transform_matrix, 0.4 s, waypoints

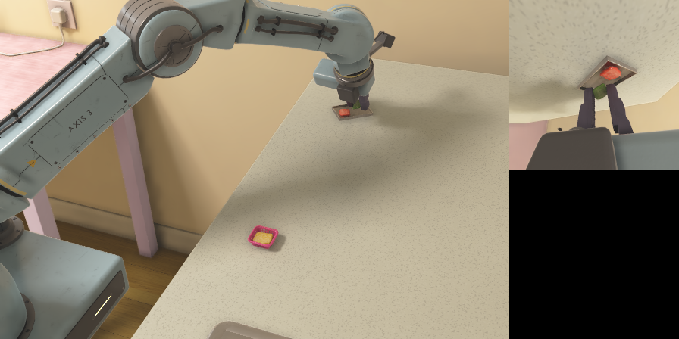R 476 620 22, 8 43 -90, -98 17 0, 17. Base. Camera 719 -412 634, -34 74 -59, 92 38 -5
matrix: -0.156 -0.985 0.075 0.476 -0.886 0.173 0.431 0.620 -0.438 0.000 -0.899 0.022; gripper: 0.017
base: 0.000 0.000 0.000

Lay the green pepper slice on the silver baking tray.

matrix: -0.156 -0.985 0.075 0.476 -0.886 0.173 0.431 0.620 -0.437 0.000 -0.899 0.017
